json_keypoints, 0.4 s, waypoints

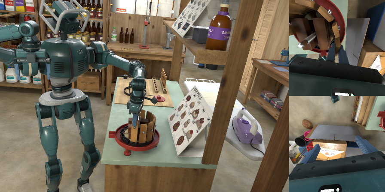R 372 -239 409, 0 0 -100, 26 97 0, 110. L 603 167 192, 1 -1 -100, 69 -73 1, 11. Base. Camera 1439 -410 798, -73 54 -41, 56 82 9
{"right": {"points": [372.5, -238.3, 528.7, 355.5, -301.5, 408.9, 389.0, -175.9, 408.4]}, "left": {"points": [602.1, 167.6, 311.7, 613.7, 155.3, 191.8, 592.3, 177.9, 191.5]}, "base": [0.0, 0.0, 0.000]}

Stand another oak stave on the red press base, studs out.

{"right": {"points": [372.6, -238.5, 528.6, 355.5, -301.6, 408.8, 389.1, -176.0, 408.4]}, "left": {"points": [601.2, 168.3, 301.7, 608.8, 160.0, 181.8, 595.0, 174.5, 181.6]}, "base": [-0.1, 0.1, 0.000]}
